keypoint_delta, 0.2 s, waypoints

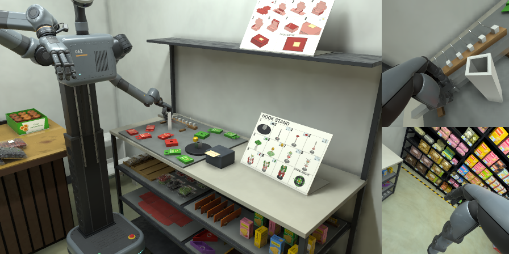R -465 216 1147, 0 100 0, 67 0 -74, 96, tips 17 -13 122, 29 106 123, 6 107 125, -18 107 121. L -178 740 2165, 0 100 0, -74 0 -67, 10, tips 17 -34 123, 25 -61 125, 6 -60 124, -14 -59 121. Base. Camera 806, 0 35 94, 100 1 0

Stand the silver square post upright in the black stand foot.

R500500500 L500499500508500507493500493t504473488i499516494m500506497r500504499 B500500500
